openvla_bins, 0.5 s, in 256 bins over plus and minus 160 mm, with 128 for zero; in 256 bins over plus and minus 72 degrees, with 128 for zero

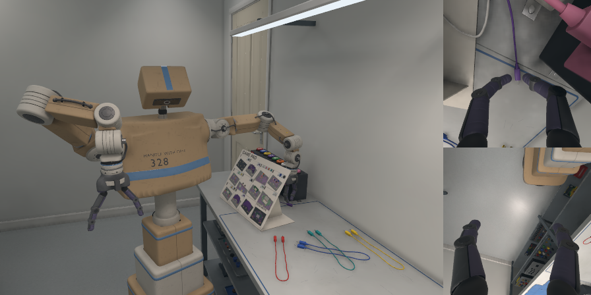R -312 212 894, 0 97 25, 80 -15 58, 126, tips 0 -74 146, 0 74 147. L 358 273 1577, 0 97 26, 70 -18 69, 19, tips 0 18 146, 0 -17 147. Base. Camera 699, 0 -97 -25

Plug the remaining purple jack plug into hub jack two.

128 128 128 128 128 128 255 128 128 128 128 128 128 129 144 132 128 125 127 38 128 128 128 128 128 128 128 128 128
